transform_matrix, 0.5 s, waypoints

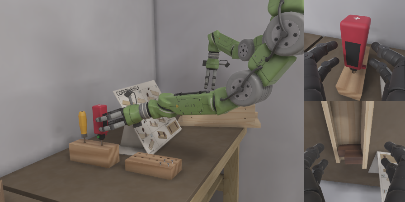R 480 -536 219, 12 4 -99, -26 97 1, 112, tips 18 -64 147, 18 64 146, -18 64 147, -18 -64 147. L 674 152 165, 93 25 -26, 26 -97 0, 62, tips 18 39 146, 18 -39 146, -18 -39 147, -18 39 146. Base. Camera 22 981 420, 47 -87 -17, -88 -47 -4
right matrix: -0.959 -0.257 0.117 0.480 -0.254 0.966 0.041 -0.536 -0.124 0.010 -0.992 0.219; gripper: 0.112; thumb: 0.018 -0.064 0.147; index: 0.018 0.064 0.146; middle: -0.018 0.064 0.147; ring: -0.018 -0.064 0.147
left matrix: 0.251 0.257 0.933 0.674 0.066 -0.966 0.249 0.152 0.966 -0.001 -0.260 0.165; gripper: 0.062; thumb: 0.018 0.039 0.146; index: 0.018 -0.039 0.146; middle: -0.018 -0.039 0.147; ring: -0.018 0.039 0.146
base: 0.000 0.000 0.000

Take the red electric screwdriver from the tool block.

right matrix: -0.958 -0.258 0.126 0.481 -0.254 0.966 0.041 -0.535 -0.132 0.007 -0.991 0.218; index: 0.018 0.064 0.147
left matrix: 0.253 0.257 0.933 0.686 0.066 -0.967 0.248 0.154 0.965 -0.002 -0.261 0.163; index: 0.018 -0.040 0.147; middle: -0.018 -0.039 0.146
